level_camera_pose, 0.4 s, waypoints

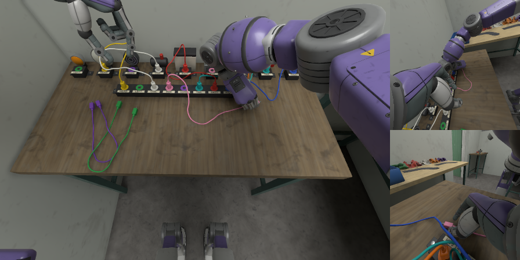R 205 455 361, 53 83 18, 31 1 -95, 10, tips 15 29 125, 15 65 126, 7 43 74, -10 40 66. L -158 220 297, 11 97 -23, -91 0 -42, 15, tips 15 -26 124, 15 -68 125, 6 -43 74, -10 -40 66. Base. Head 0 62. Camera 483, 0 88 47, 100 0 0
R551614340553583518531501405010t500500500i500500500m500500500r500500500 L460555324511597477409500458015t500500500i500500500m500500500r500500500 B500500500 E500500

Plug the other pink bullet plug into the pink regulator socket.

R553617340552583518531501405010i500501501 Lr500500499
